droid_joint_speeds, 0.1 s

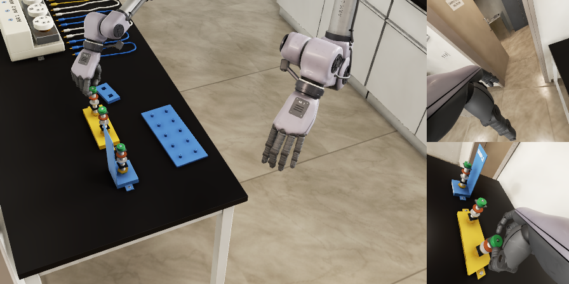R joints -19 33 90 43 -36 -18, 354 -454 126, -1 -1 -100, 98 19 -1, 17, tips 15 24 108, 23 69 110, 5 44 74, -11 40 66, -27 38 59. L joints 13 7 122 7 -98 4, 494 296 420, 0 0 -100, -100 0 0, 96, tips 15 12 123, 26 -105 124, 5 -106 125, -16 -106 122, -40 -102 103. Torso joints 718. Base. Camera 1338 602 1285, -62 -36 -70, -55 84 5

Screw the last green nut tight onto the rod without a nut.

[0.51, 0.27, -0.51, 1.57, -1.02, -2.59, 0.82, 0.000, 0.000, 0.000, 0.000, 0.000, 0.000, 0.000, 0.000, 0.000, 0.000, 0.000, 0.000, 0.000, 0.000, 0.000, 0.01, 0.00, 0.00, 0.00, 0.00, 0.00, 0.00, 0.000, 0.000, 0.000, 0.000, 0.000, 0.000, 0.000, 0.000, 0.000, 0.000, 0.000, 0.000, 0.000, 0.000, 0.000, 0.000, 0.000, 0.000, 0.00]
